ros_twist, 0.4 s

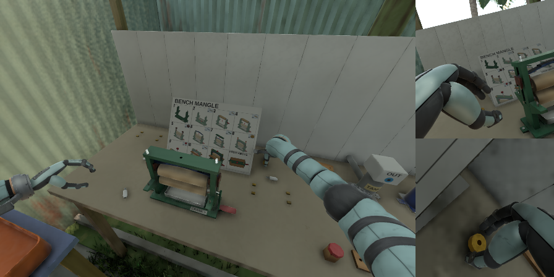R 694 -348 18, 0 0 -100, 92 -38 0, 41, tips 13 13 105, 18 66 105, 4 66 105. L 482 329 200, 22 -70 -68, -83 23 -50, 31, tips 13 -18 104, 18 -61 105, 3 -61 105. Base. Camera 134 -6 578, 81 -7 -58, -8 -100 1

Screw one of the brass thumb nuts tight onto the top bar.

right_twist: {linear: {x: -0.001, y: 0.000, z: -0.005}, angular: {x: 0.00, y: 0.00, z: 0.00}}
right_gripper: {position: 0.029}
right_thumb: {thumb_x: 0.000, thumb_y: 0.023, thumb_z: 0.000}
right_index: {index_x: 0.000, index_y: -0.021, index_z: 0.000}
right_middle: {middle_x: 0.000, middle_y: -0.021, middle_z: 0.000}
left_twist: {linear: {x: 0.000, y: 0.000, z: 0.000}, angular: {x: 0.00, y: 0.00, z: 0.00}}
left_gripper: {position: 0.031}
left_thumb: {thumb_x: 0.000, thumb_y: 0.000, thumb_z: 0.000}
left_index: {index_x: 0.000, index_y: 0.000, index_z: 0.000}
left_middle: {middle_x: 0.000, middle_y: 0.000, middle_z: 0.000}
cmd_vel: {linear: {x: 0.000, y: 0.000}, angular: {z: 0.000}}
